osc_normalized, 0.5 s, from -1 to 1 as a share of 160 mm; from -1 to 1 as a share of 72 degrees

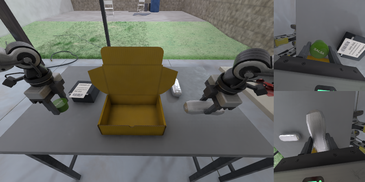R 405 -275 131, 21 0 -98, -98 1 -21, 44. L 407 305 130, 0 0 -100, 100 -1 0, 55. Base. Head 0 42. Camera 125 0 463, 74 0 -67, 0 -100 0

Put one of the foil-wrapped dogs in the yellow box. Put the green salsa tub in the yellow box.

[0.054, 0.243, -0.003, 0.000, 0.000, 0.000, 0.22, 0.000, 0.000, 0.000, 0.000, 0.000, 0.000, 0.05, 0.000, 0.000, 0.000, 0.000, 0.000]
